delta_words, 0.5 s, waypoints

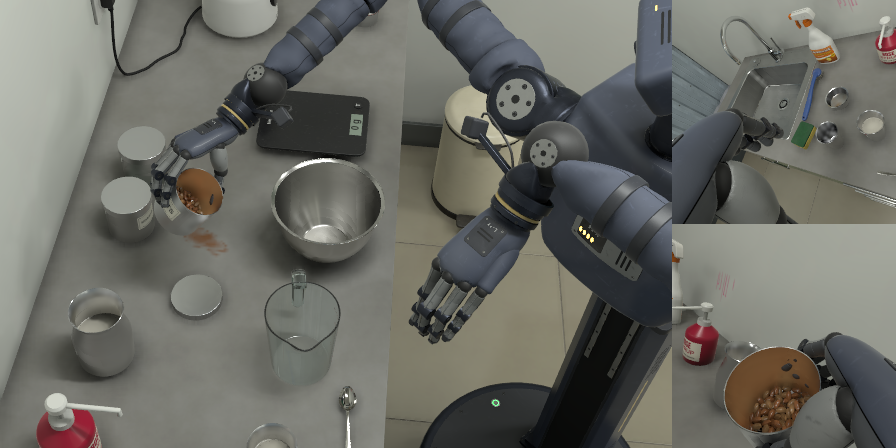R -184 1197 1031, -19 83 -52, -83 -42 -38, 76, tips 14 2 124, 21 93 125, 4 93 125, -13 90 121, -27 90 109. L 186 962 685, 0 100 0, 76 0 65, 96, tips 15 12 123, 21 -106 124, 4 -106 125, -13 -107 122, -28 -104 102. Camera 1410, 3 77 64, 100 -4 0

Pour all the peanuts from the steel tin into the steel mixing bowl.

R right 51 up 5 away 11 tipaway 3 ccw 19 tipleft 8 close 15t502545492i499476499m500486499r500494500 L right 1
